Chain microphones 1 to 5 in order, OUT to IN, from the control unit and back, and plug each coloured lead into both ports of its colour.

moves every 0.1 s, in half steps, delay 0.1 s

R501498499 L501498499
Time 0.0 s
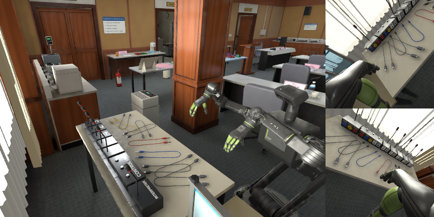C524 R568653569500600500405500468096t515488623i521606624m504606625r487607622l472604602e626651626 L600658473501600500595499532096t515512623i521394624m504394625r487393622l472396602e666632419

hold
Li501500500r500511501l500502501
R504496499 L504498499i502500500m501500500r500542494l502524507
Li502500500m502500500r502563467l506554496
Lr503550448l507560468
Ll505538455
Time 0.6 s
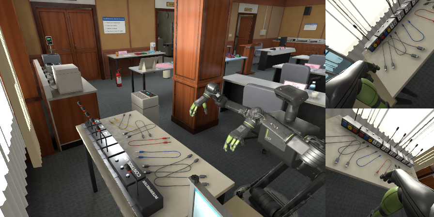C524 R568653569500600500405500468096t515488623i521606624m504606625r487607622l472604602e626651626 L600658473501600500595499532096t515512623i523395624m505394625r488439613l474424609e666632418

Ll501511465
Ll500500486
Lr500499495l500499494
hold
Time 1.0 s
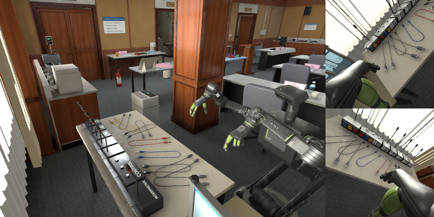C524 R568653569500600500405500468096t515488623i521606624m504606625r487607622l472604602e626651626 L600658473501600500595499532096t515512623i523394624m506394625r490461570l478462563e666632418

Ri501500500r500489501l500498501
Ri502500500m501500500r500458494l502476507
Ri502500500m502500500r502437467l506446496
Rm502500500r503450448l507440468
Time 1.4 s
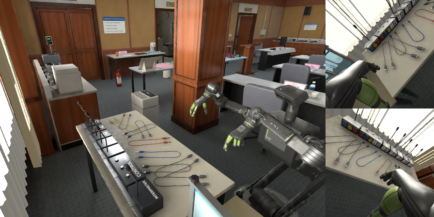C524 R568653569500600500405500468096t515488623i522605624m504606625r487589622l472597606e626651626 L600658473501600500595499532096t515512623i523394624m506394625r490460566l479461560e666632418

Rl505463455
Rl501489465
Rl500500486
Rr500501495l500501494
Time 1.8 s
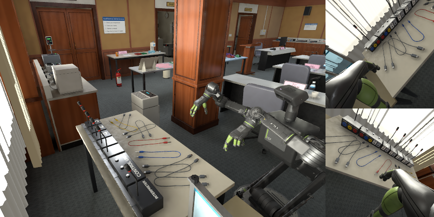C524 R568653569500600500405500468096t515488623i523606624m506606625r490539571l478538564e626651626 L600658473501600500595499532096t515512623i523394624m506394625r490460566l479461560e666632418

R501494499 L501494499
R501484499r500500498e500486500 L501484499e500486500
R503468497r500500499e501470501 L503468500e500470500
R504454499e500460500 L504456499e500460500
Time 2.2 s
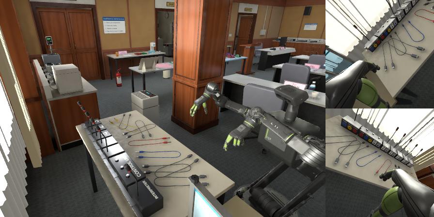C524 R568651569500600500405500468096t515488623i523606624m506606625r490540567l479539560e626647625 L600656473501600500595499532096t515512623i523394624m506394625r490460566l479461560e666629419

R504446499e497456497 L504448499e500456503
R501450499e497458497 L501450499e500456503
R501456499e499460499 L501456499e499460501
R503460500e500462500 L503462500e499462499
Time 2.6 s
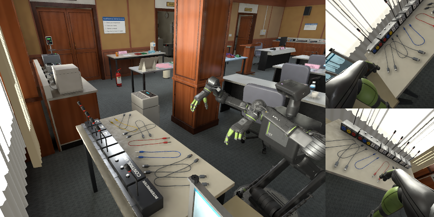C524 R568641569500600500405500468096t515488623i523606624m506606625r490540566l479539560e626640625 L600646473501600500595500532096t515512623i523394624m506394625r490460566l479461560e666622419

R504456499e500458500 L503458500e500458500
R504456499e501458501 L503456497e500458500
R504456499e500460500 L504456499e500460500
R503458497e500460500 L504458499e500460500
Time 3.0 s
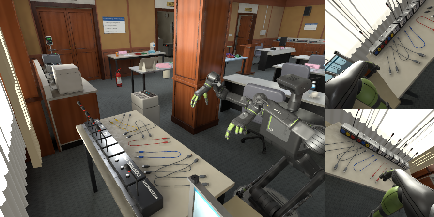C524 R568631569500600500405500468096t515488623i523606624m506606625r490540566l479539560e626629625 L600637473501600500595499532096t515512623i523394624m506394625r490460566l479461560e666610419

R501460499e500462500 L503460500e500462500
R501460499e500462500 L501462499e500464500
R503466500e501466501 L501468499e499468499
R504478499e503476506 L504480499e499476496
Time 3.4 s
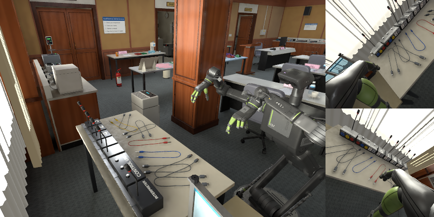C524 R568624569500600500405500468096t515488623i523606624m506606625r490540566l479539560e626623625 L600629473501600500595499532096t515512623i523394624m506394625r490460566l479461560e666604419

hold
hold
hold
hold
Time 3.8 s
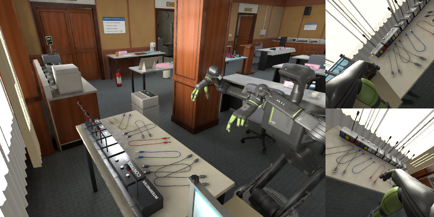C524 R568622569500600500405500468096t515488623i523606624m506606625r490540566l479539560e626619626 L600627473501600500595499532096t515512623i523394624m506394625r490460566l479461560e666601418

hold
L501496499
L499496499500502503500
L496496501501504504500
L493496501501506507500
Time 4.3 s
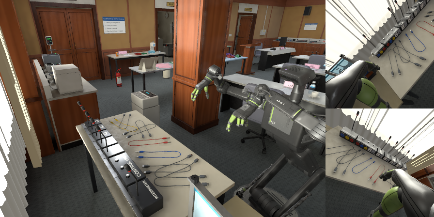C524 R568622569500600500405500468096t515488623i523606624m506606625r490540566l479539560e626619626 L600627473500600500595501531096t515512623i523394624m506394625r490460566l479461560e666601418

L489494503501510510500
L483492506503514511500
L480490508503516514500
L476486510501518518500
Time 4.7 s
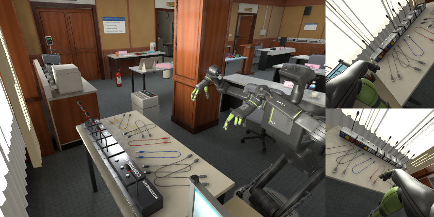C524 R568621569500600500405500468096t515488623i523606624m506606625r490540566l479539560e626619626 L597626474494600501597506524096t515512623i523394624m506394625r490460566l479461560e666603417

L474482511503520523500
L472480511501524527500
L472476511498526530500
L472470511497526531500
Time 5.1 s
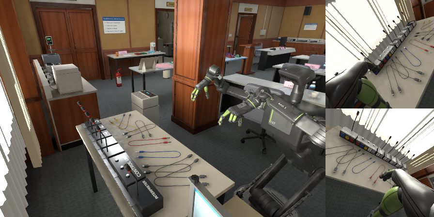C524 R568621569500600500405500468096t515488623i523606624m506606625r490540566l479539560e626619626 L589622477476597505597524507096t515512623i523394624m506394625r490460566l479461560e667607415

L472466514496530535500e509516486
L474462514494532540500
L479456513491532542500
L483452514490532547500
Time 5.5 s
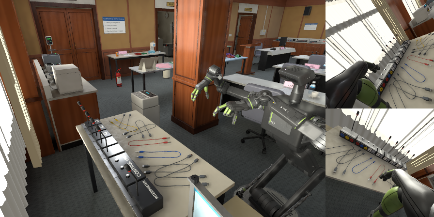C524 R568622569500600500405500468096t515488623i523606624m506606625r490540566l479539560e626620626 L582616480456589508588545487096t515512623i523394624m506394625r490460566l479461560e668609412

L489448514487532549500
L498448516483532554500
L507444516480532556500
L517444514478532561500
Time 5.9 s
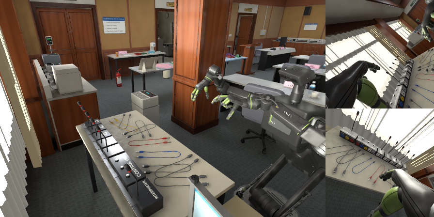C524 R568621569500600500405500468096t515488623i523606624m506606625r490540566l479539560e626620626 L578604484429569514561570462096t515512623i523394624m506394625r490460566l479461560e670615409

L527446516476532563500
L538450516473530566500
L551454517470528569500
L561462516468528571500
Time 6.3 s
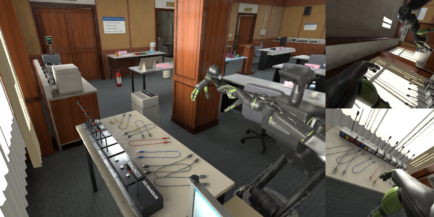C524 R568621569500600500405500468096t515488623i523606624m506606625r490540566l479539560e626620626 L583590488407528524506576436096t515512623i523394624m506394625r490460566l479461560e675623404

L568468509466524573500
L572474499461518580500
L569478479453510589500
L560486455441496594500
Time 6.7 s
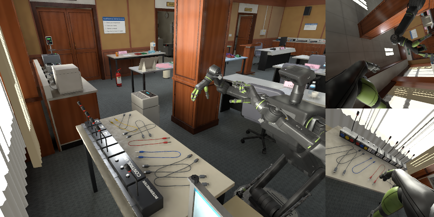C524 R568621569500600500405500468096t515488623i523606624m506606625r490540566l479539560e626620626 L596583490408488536463551422096t515512623i523394624m506394625r490460566l479461560e679627401

L544494437436484594500e548500475
L532504424432478590500e550504476
L520520418426474582500e550500479
L515534415419472577500e555496479
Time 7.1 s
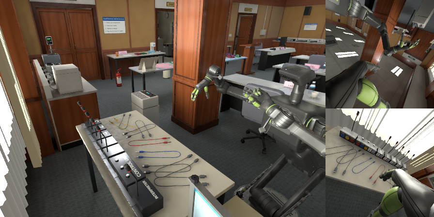C524 R568621569500600500405500468096t515488623i523606624m506606625r490540566l479539560e626620626 L607581476430446547464469412096t515512623i523394624m506394625r490460566l479461560e692629394

L516544414413476574500e552500482
L522556417408482574500e550506485
L527562431410494569500e540508489
L531560449419504560500e534510489
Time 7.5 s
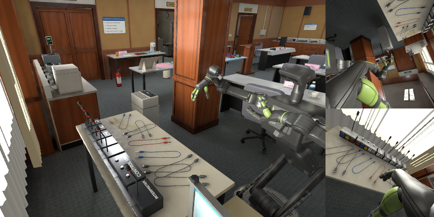C524 R568621569500600500405500468096t515488623i523606624m506606625r490540566l479539560e626619626 L612592459451452573511414451096t515512623i523394624m506394625r490460566l479461560e703630391

L533558459425510555500e530508493
Re497500497 L533556465429516548500e524510496
L534556463432520542500e523512497
L536556462436522538500e525508497
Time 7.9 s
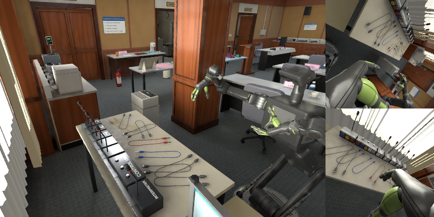C524 R568621569500600500405500468096t515488623i523606624m506606625r490540566l479539560e626620625 L618605452470480593542409494096t515512623i523394624m506394625r490460566l479461560e708631390

L536556459439524532500e525508497
L536552456440524528500e518504499
L534548455443526522500e518506499
L536546454445526518500e518504499
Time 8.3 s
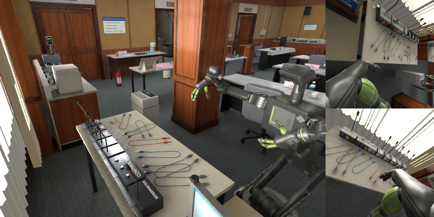C524 R568621569500600500405500468096t515488623i523606624m506606625r490540566l479539560e626620625 L626619443486520597565428524096t515512623i523394624m506394625r490460566l479461560e714633390

L534542452449526514500e514506500
L536538454452524511500e511504500
L534534455458524508500
L534530458460524505500
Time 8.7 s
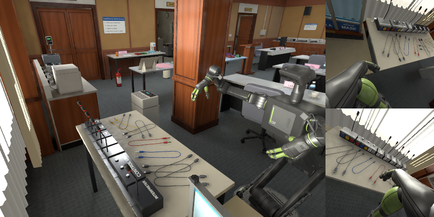C524 R568621569500600500405500468096t515488623i523606624m506606625r490540566l479539560e626620625 L634630432499555583578448535096t515512623i523394624m506394625r490460566l479461560e718634390

L533524459463522503500
L530520462467518501500e507504501
L527518465473518498500
R501500501 L526516469476516498500
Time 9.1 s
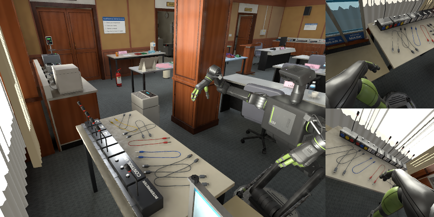C524 R568621569500600500405500468096t515488623i523606624m506606625r490540566l479539560e626620625 L641637422509576564585460535096t515512623i523394624m506394625r490460566l479461560e721634390

L524512473479512498500
L521506479483512497500
L517504483487510499500
L511502489490506499500e500504500
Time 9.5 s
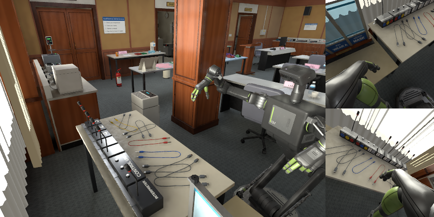C524 R568622569500600500405500468096t515488623i523606624m506606625r490540566l479539560e626620626 L647641414518585549588464531096t515512623i523394624m506394625r490460566l479461560e724633390

L509502492493504499500e497506500
hold
hold
hold
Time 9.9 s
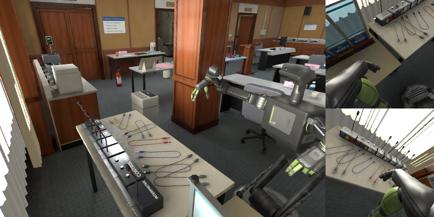C524 R568622569500600500405500468096t515488623i523606624m506606625r490540566l479539560e626620625 L648641413519587545588465530096t515512623i523394624m506394625r490460566l479461560e723634390

hold
hold
hold
L504496501
hold
hold
L503498503
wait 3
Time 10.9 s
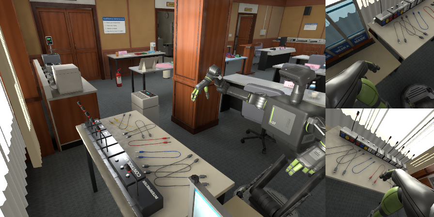C524 R568622569500600500405500468096t515488623i523606624m506606625r490540566l479539560e626620625 L648641413519587545588465530096t515512623i523394624m506394625r490460566l479461560e723634390

R501498501501498504500
R499498501504494507500
R494498503507490510500
R491498503508486511500
R491496503511482514500e508496509
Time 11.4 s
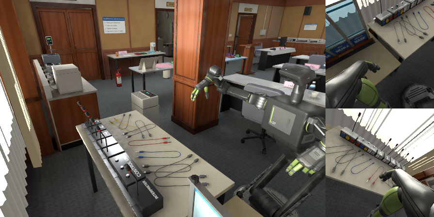C524 R567621569495600503407497464096t515488623i523606624m506606625r490540566l479539560e626620626 L648641413519587545588465530096t515512623i523394624m506394625r490460566l479461560e723634390

R489496503514480520500
R486494503518478524500
R486496503520474526500
R483494503522470528500
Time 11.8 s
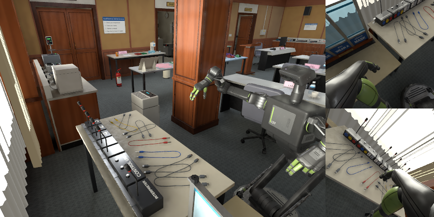C524 R563621570478597513416488448096t515488623i523606624m506606625r490540566l479539560e628621628 L648641413519587545588465530096t515512623i523394624m506394625r490460566l479461560e724634390

R482490504527468533500e515498513
R482488501532468536500e515496513
R483484500535466538500e514506514
R484482496538462541500e515506516
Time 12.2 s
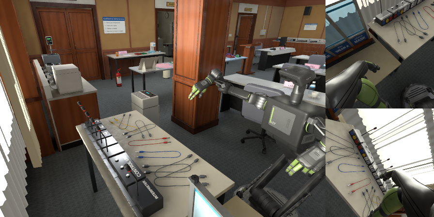C524 R558619571454586524432483429096t515488623i523606624m506606625r490540566l479539560e630621630 L648641413519587545588465530096t515512623i523394624m506394625r490460566l479461560e723634390

R484482496544462544500e518508519
R487478493548462548500e520506517
R492474489551462551500e521508519
R497468483553460554500e520506514
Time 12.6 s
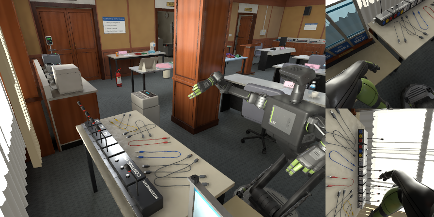C524 R553614569423556529460492409096t515488623i523606624m506606625r490540566l479539560e634622633 L648641413519587545588465530096t515512623i523394624m506394625r490460566l479461560e724634390

R500462472556460563500e520504514
R500458458552462570500e515508513
R498458443532466567500e504508504
R492470432505470551500e492504494
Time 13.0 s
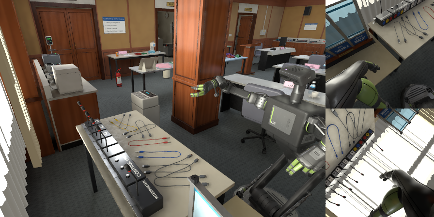C524 R551604563401504516485518403096t515488623i523606624m506606625r490540566l479539560e638623637 L648641413519587545588465530096t515512623i523394624m506394625r490460566l479461560e723634390

R491486422484468532500e480500486
R496502417477464517500e475498480
R503522410480458506500e470500476
R513540408489454497500e472502477
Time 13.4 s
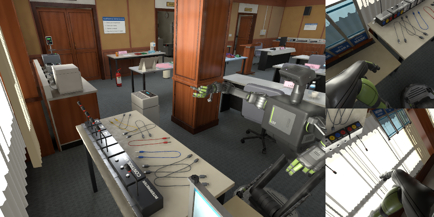C524 R549600545403477494504510401096t515488623i523606624m506606625r490540566l479539560e634624634 L648641413519587545588465530096t515512623i523394624m506394625r490460566l479461560e724634390

R525560408497450489500e472500474
R535580413507448482500e472500474
R543604421517450475500
R554628424530448468500e472498472
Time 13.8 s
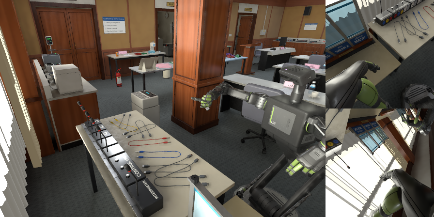C524 R554612524410483460539505408096t515488623i523606624m506606625r490540566l479539560e628624628 L648641413519587545588465530096t515512623i523394624m506394625r490460566l479461560e723634390

R571638427541446468500e465492459
R590636431552444473500e459488447
R606616437558440482500e457476436
R616592444559434492500
